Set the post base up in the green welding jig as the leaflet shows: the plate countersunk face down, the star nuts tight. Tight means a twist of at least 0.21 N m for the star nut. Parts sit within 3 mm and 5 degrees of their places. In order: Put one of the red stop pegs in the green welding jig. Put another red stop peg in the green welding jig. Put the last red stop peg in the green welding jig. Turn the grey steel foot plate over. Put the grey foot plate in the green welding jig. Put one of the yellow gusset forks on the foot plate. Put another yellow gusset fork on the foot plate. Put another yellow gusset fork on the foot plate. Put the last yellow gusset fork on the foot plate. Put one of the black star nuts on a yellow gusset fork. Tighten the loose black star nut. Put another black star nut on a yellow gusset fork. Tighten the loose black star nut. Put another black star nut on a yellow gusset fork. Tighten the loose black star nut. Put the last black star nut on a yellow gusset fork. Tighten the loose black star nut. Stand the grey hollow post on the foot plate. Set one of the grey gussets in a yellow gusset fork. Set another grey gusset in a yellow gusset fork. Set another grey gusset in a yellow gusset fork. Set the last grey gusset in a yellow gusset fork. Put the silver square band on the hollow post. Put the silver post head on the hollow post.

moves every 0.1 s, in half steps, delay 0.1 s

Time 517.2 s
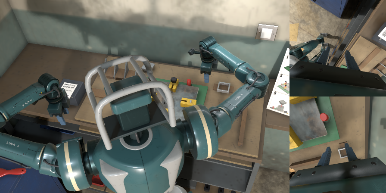C549 R552798525506600503527496596044e584740457 L390770453501600499504501600048e344710394

R605510523498442494500
R605510523498442494500
R607510522499442496500
R601514521499444496500
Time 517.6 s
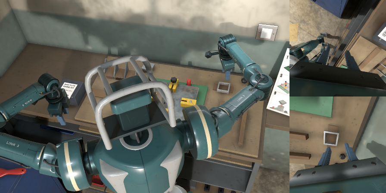C549 R576800530508600503485498599044e586740454 L390770453501600499504501600048e344710394

R597522522499448496500
R576530518499460496500
R546536511499476496500
R516530505500488497500
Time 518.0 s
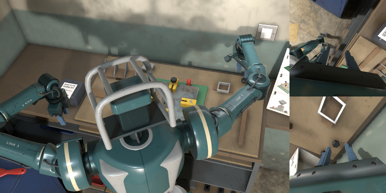C549 R594804533509600505453500589044e584742456 L390770453501600499504501600048e344710394

hold
R498502501
hold
hold
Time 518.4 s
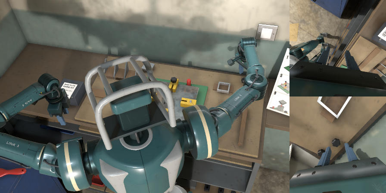C549 R598809534510599505447501585044e583743457 L390770453501600499504501600048e344710394

hold
R500512497500502500500
R502522493
R502530493498502501500
R502532496
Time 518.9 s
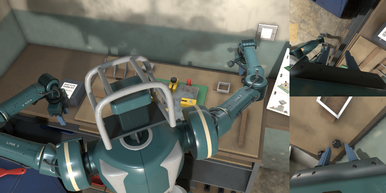C549 R598812533510599505447501585044e583744457 L390770453501600499504501600048e344710394

R499528498
R500522500
R502512499
hold
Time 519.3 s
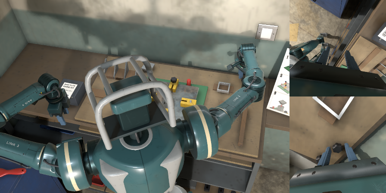C549 R598818533509599505448501585044e582747458 L390770453501600499504501600048e344710394

R500500500
hold
R500500500500500500460
R500500500500500500460
R500500500500500500461
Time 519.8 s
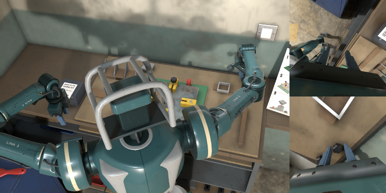C549 R598818533509599505448501585035e582747458 L390770453501600499504501600048e344710394

hold
hold
hold
R500496500
R500480500
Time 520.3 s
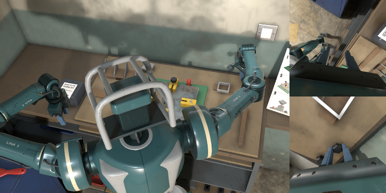C549 R598818533509599505448501585029e582747458 L390770453501600499504501600048e344710394

R495462496500498500500
R474448485500488500500e531468474
R449444473500474500500
R430456460498462501500
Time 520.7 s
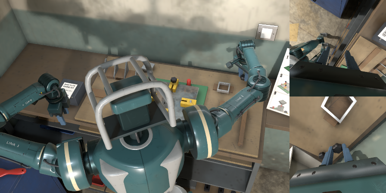C549 R595809531509599506442501582029e585743455 L390770453501600499504501600048e344710394

R415470454497454502500
R409480449494450502500
R406484448497448502500
R406484448497446502500
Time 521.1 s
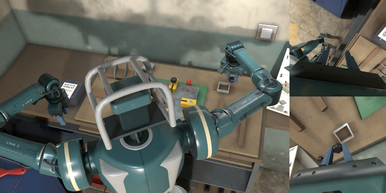C549 R579803523507600506421502562029e593739446 L390770453501600499504501600048e344710394

R407486447497446502500
R407486450497448502500
R406486448497448502500
R406484448497450502500
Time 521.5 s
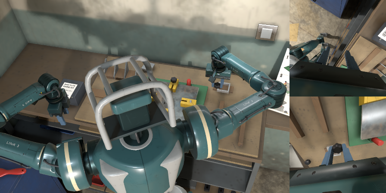C549 R559800512503600507404501527029e595738443 L390770453501600499504501600048e344710394

R407484450497450502500
R407484450498450501500
R407486450501450502500e485494524
R409486449501450502500e484498525
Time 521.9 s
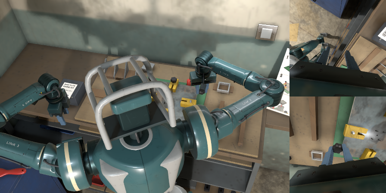C549 R539796501500600506401501489029e594738445 L390770453501600499504501600048e344710394

R409484449501448502500e477500533
R409486449501448502500
R409484449501448502500
R409484449501450502500
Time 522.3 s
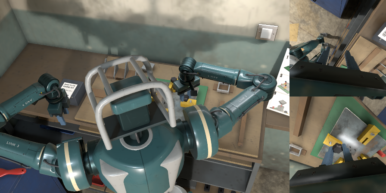C549 R517793488496600507414500449029e589738452 L390770453501600499504501600048e344710394

R410486450501450502500
R412492454501452502500
R419502456501456502500
R444518469501470502500
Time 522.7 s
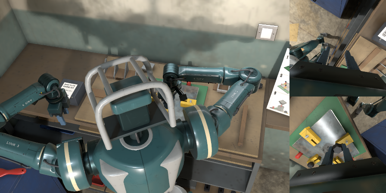C549 R498790478493600506439500421029e578739463 L390770453500600499504501600048e344710394

R472528483501484502500
R491522494
hold
hold
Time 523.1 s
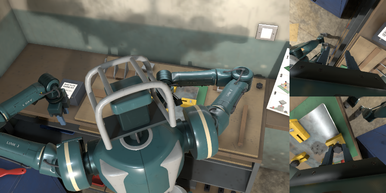C549 R492795474491599506448501415029e572742467 L390770453500600499504501600048e344710394

hold
R501502502
R500506500
R499510498
R499512498
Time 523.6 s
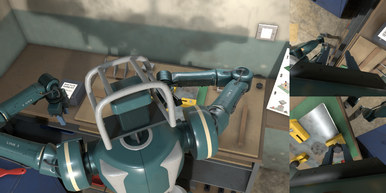C549 R492795474491599506447501415029e572742467 L390770453501600499504501600048e344710394

R500512500498500501500
R500512500
R500512500
R500512500
